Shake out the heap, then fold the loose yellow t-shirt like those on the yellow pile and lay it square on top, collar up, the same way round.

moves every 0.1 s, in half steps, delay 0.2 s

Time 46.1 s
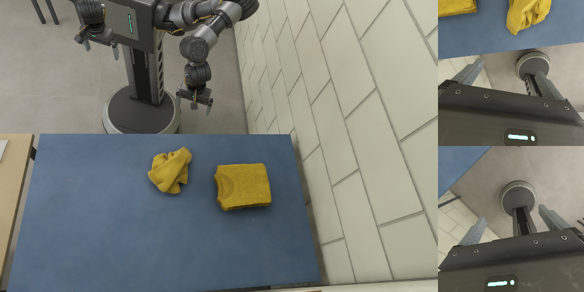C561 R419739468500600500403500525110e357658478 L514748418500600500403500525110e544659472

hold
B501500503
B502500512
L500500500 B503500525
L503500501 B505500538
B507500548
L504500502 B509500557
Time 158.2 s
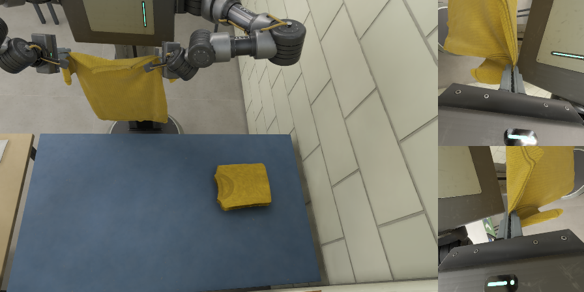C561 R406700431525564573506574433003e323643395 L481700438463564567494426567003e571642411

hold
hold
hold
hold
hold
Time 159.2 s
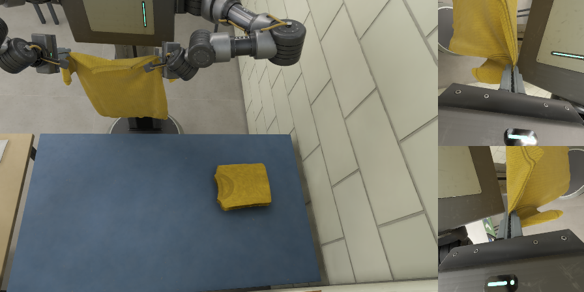C561 R406700431525564573506574433003e323643395 L481700438463564567494426567003e571642411

hold
hold
hold
hold
hold
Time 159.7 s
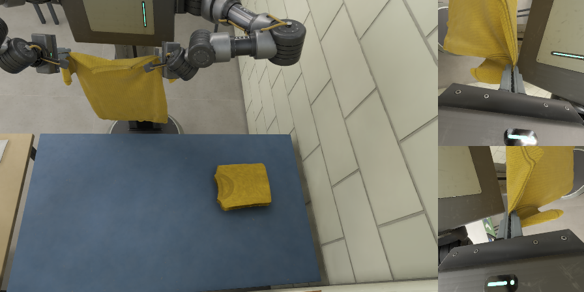C561 R406700431525564573506574433003e323643395 L481700438463564567494426567003e571642411

hold
hold
hold
hold
hold
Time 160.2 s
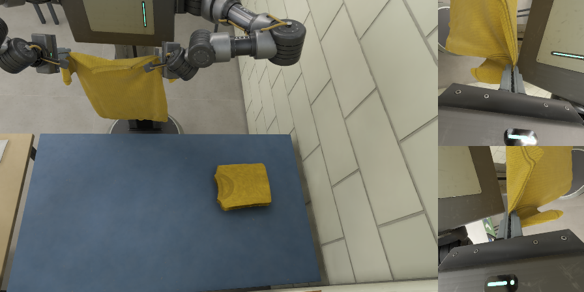C561 R406700431525564573506574433003e323643395 L481700438463564567494426567003e571642411

hold
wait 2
R501502502 L500502500
R501510502e502510499 L500510500e497508499
R500522500e500522500 L500522500e497520499
R500534500e500534500 L500534500e498532501
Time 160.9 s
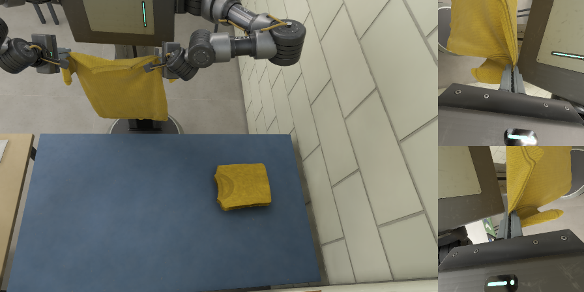C561 R406700431525564573506574433003e323643395 L481700438463564567494426567003e571642411

R500542500e502542499 L500544500e499542498
R500550500e502546496 L500550500e498546497
R500546500e502542499 L500546500e498544497
R498542501e500540500 L500542500e499542498
R498534501e500536500 L500534500e499538503
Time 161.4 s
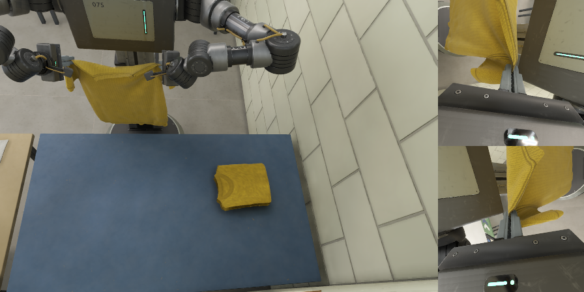C561 R406709431525564573506574433003e323652395 L481710438463564567494426567003e571651410

R500536500e500538500 L501536502e500538500
R500534500e500536500 L501534502e500536500
R500534500e500534500 L501532502e500534500
R500530500e501530502 L500530500e498530501
R500534500e501532502 L500534500e498534501
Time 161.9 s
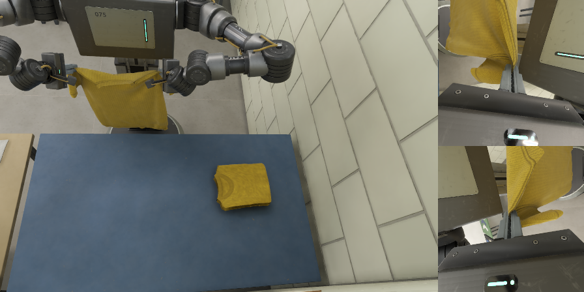C561 R406719431525564573506574433003e323662394 L481719438463564567494426567003e571661410

R500536500e501538502 L500538500e498538501
R500540500e500542500 L500540500e499542498
R500538500e500538500 L500536500e500538500
R500536500e500536500 L500536500e500536500
R500534500e500536500 L500536500e498536501
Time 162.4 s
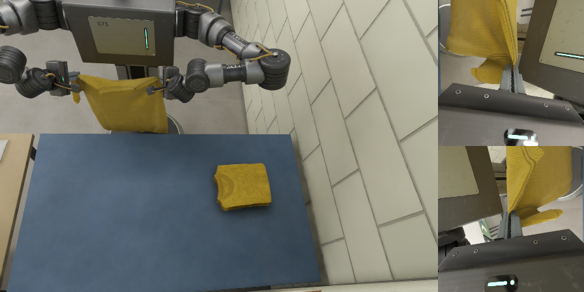C561 R406728431525564573506574433003e323671394 L481728438463564567494426567003e571670410

R499536503e500538500 L500536500e498536501
R499538503e500538500 L500536500e500538500
R500536500e500536500 L500534500e500536500
R500534500e500534500 L500534500e500536500
R500532500e501534502 L501534502e498534501
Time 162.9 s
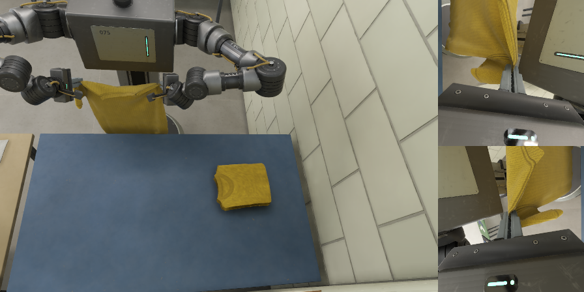C561 R406738431525564573506574433003e323680394 L481738437463564567494426567003e571679410

R500534500e501536502 L499536503e498536501
R500536500e501538502 L498536501e498538501
R500534500e499536503 L500532500e499536503
R500524500e499528503 L502522499e501528504
Re499516503 L500510500e502518503
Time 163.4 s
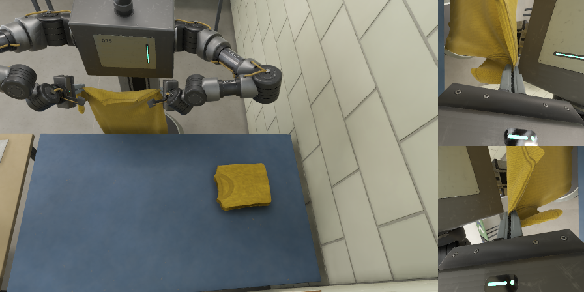C561 R406748431525564573506574433003e323689395 L481748438463564567494426567003e571688410

Le500506500
hold
hold
hold
hold
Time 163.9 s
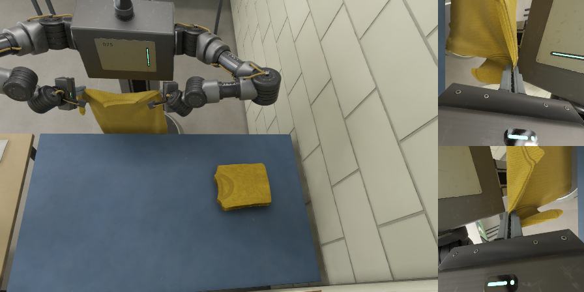C561 R406750431525564573506574433003e323693395 L481750438463564567494426567003e571692411

hold
B507500500
B520500500
L499502496 B531500504
R499504488503500501500 B531501509
R502502492 B521501510
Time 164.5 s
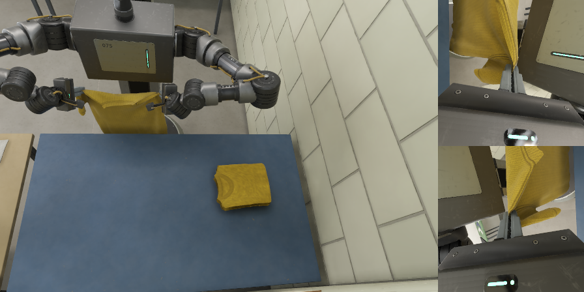C561 R405749427526564572505573432003e321693393 L480749433464565567495427568003e570692405

hold
hold
hold
hold
hold
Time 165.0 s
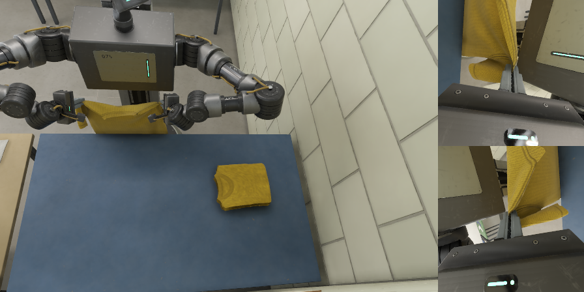C561 R408750417524563574506575434003e324693381 L483750424462564567494426567003e573692399

hold
hold
hold
hold
hold
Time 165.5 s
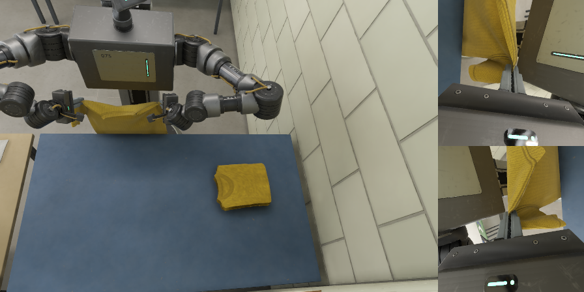C561 R407750418525564573506574433003e324693382 L482750425463564567494426567003e572692398

hold
R503516476497500499500 L505516475497500499500 B500500500
R507530457493500500500 L508530456494500499500
R508538444490500500500 L509536443493500500500
R505538441490500500500 L507538439490500500500
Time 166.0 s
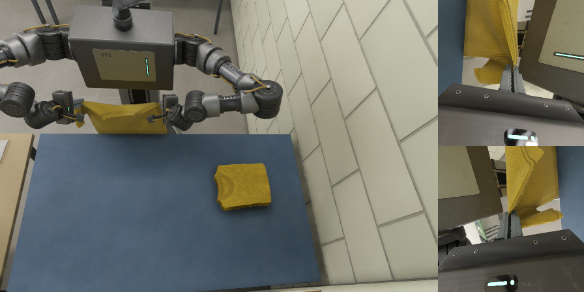C561 R407752416525565572506573432003e324693382 L482752422463565566494427568003e572692398

R505538441490500500500 L505538441490500500500
R505536443490500500500 L505536443489500498500
R505536443490500500500e526498485 L507536442489500498500e477494484
R507536442490500500500e526496485 L507534442489500498500
R507534442490500500500 L505534441490500500500
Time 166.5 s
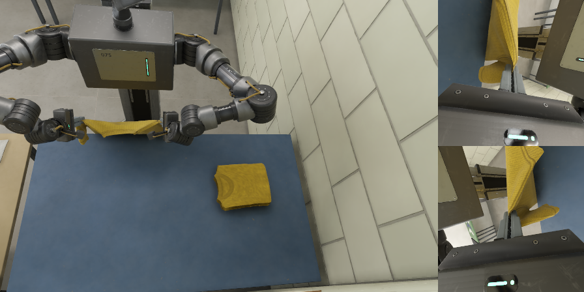C561 R408761401525570567507568427003e330695377 L484761407463570561493433574003e568694394

R507534439489500498500 L505534441490500500500
R507534439487500499500 L505534441489500498500
R505532441488500501500 L507532442489500498500
R507532442487500499500 L507532442489500498500
R505532441489500498500 L507532439489500498500
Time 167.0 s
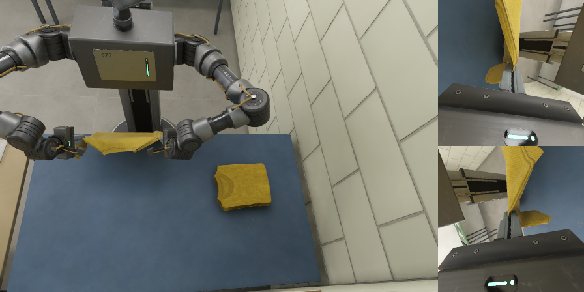C561 R410770385526576560507561421003e337695373 L485770392464575555493439579003e562694390

R506532438489500498500 L506532438487500499500
R506532438487500499500e531500486 L506532438487500499500e475500485
R508532437487500499500e531500486 L508532437487500499500e473500485
R508530437487502499500e533502487 L506532435487500499500
R508530437487502499500 L506530435487498499500
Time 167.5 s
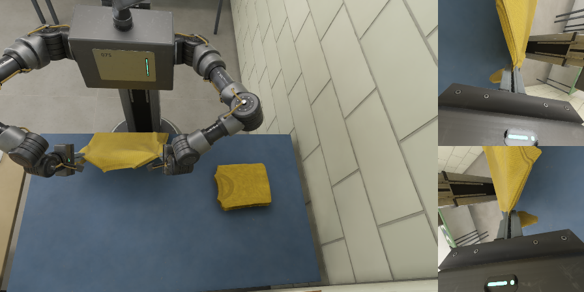C561 R411778370526581553508553415003e344697369 L487778376465581547493447585003e556695386

R506530435487500499500 L506530435489498498500
R506528438487500499500 L506528438489500498500
R507526439487500499500 L505526441486500497500
R507524442487500499500 L507524442486500497500
R506522445487500499500 L506522445487500499500
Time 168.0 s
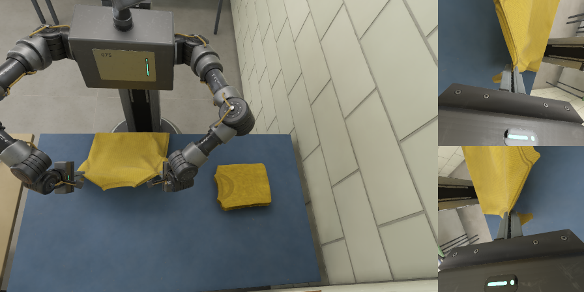C561 R413786354527585544508544410003e352698366 L488786360465585539492456589003e548697381

R504520446487500499500 L507520447487500499500
R506520448487500499500 L506518448487500499500
R505518451487500499500 L505518451487500499500
R506518452487500499500 L503518452487500499500
R505516451487502499500 L506518452487498499500
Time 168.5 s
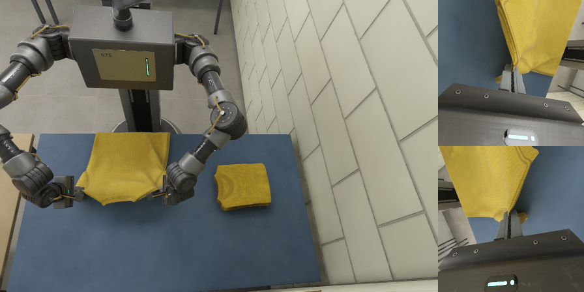C561 R414791340528589535509534406003e359701363 L489791346466589530492466594003e542700378

R506516452487502499500 L504516453489498498500
R504516453489500498500 L504514453489500498500
R504514456489500498500 L503514454487500499500
R504512456487500499500 L504514456487500499500
R505510458487500499500 L505512458487500499500
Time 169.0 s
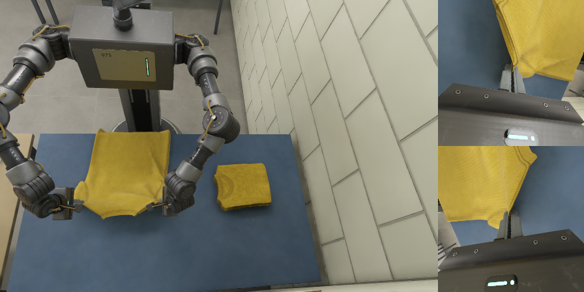C561 R415796327529592526509525403003e365704362 L490795334467592521492475597003e536704376

R505510461487500499500 L505508461487500499500
R502510464490500500500 L504508463489500498500
R501506477493500500500 L503506476
L500502490497500499500
hold
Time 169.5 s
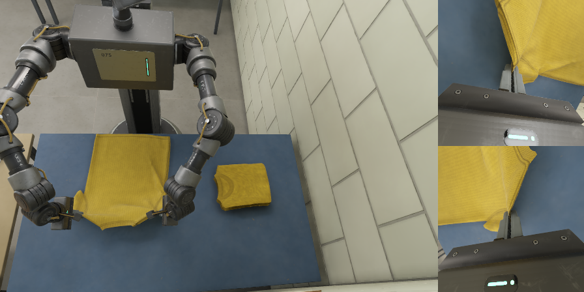C561 R416798318530594517509515402003e369707361 L491798324468594512492485598003e532707375

L499498503497500499500
R500498500
hold
hold
hold
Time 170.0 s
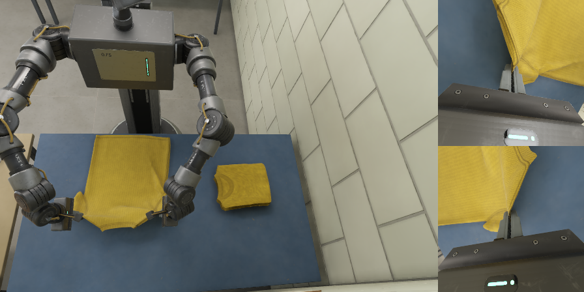C561 R416798317530594516509514401003e370708361 L491798324468594510492486599003e532707374

hold
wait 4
Le496488501
hold
R502502489496500501500 L502500489497500499500
R502504472494500502500 L502504472493500497500
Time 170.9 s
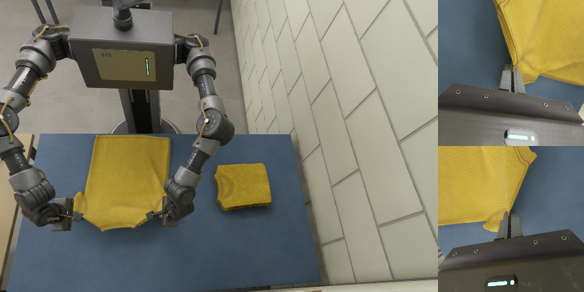C561 R416798317530594516509514401003e370707361 L491799324468594510491486599003e532706375

R505508461492500503500 L505508461492500496500
R503510459491500504500 L506512459491500494500
R504512463491500504500 L504512463493500493500e466530489
R502512467491500504500 L503512466493500493500e463536492
R502514472492500506500 L502514472494500495500e464536493
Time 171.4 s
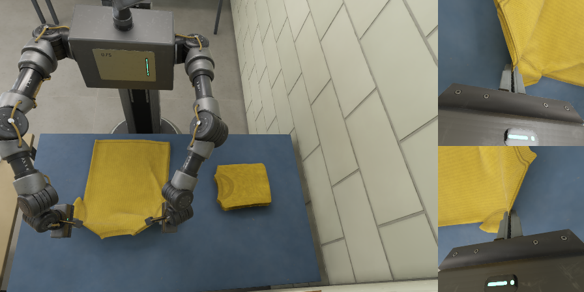C561 R417800309527596511509509401003e375709360 L492800316471596505491492599003e527708373

R501516473493500505500 L504516473494500495500
R503520476495500506500 L504520478495500493500
R502522482495500506500 L502522482497500492500
R503522483495500506500e536534500 L500522483497500492500
R501526484495500506500 L501524484495500493500
